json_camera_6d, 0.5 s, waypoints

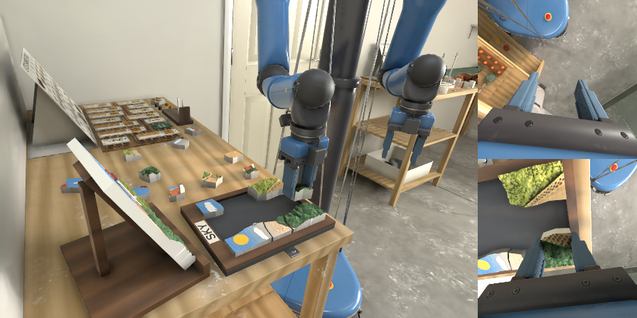R 132 65 669, -5 90 44, 85 -20 50, 43. L 432 -10 802, -5 89 44, 91 22 -35, 60. Base. Camera 416, 5 -90 -44
{"right": {"position": [0.132, 0.065, 0.669], "rotation": [-0.530, -0.400, 0.748, 0.847, -0.195, 0.495], "gripper": 0.043}, "left": {"position": [0.432, -0.010, 0.802], "rotation": [0.412, -0.386, 0.825, 0.910, 0.224, -0.350], "gripper": 0.060}, "base": [0.000, 0.000, 0.000]}

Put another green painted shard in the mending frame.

{"right": {"position": [0.131, 0.078, 0.675], "rotation": [-0.537, -0.396, 0.745, 0.842, -0.199, 0.502], "gripper": 0.033}, "left": {"position": [0.432, -0.010, 0.802], "rotation": [0.412, -0.386, 0.825, 0.910, 0.224, -0.350], "gripper": 0.060}, "base": [0.000, 0.000, 0.000]}
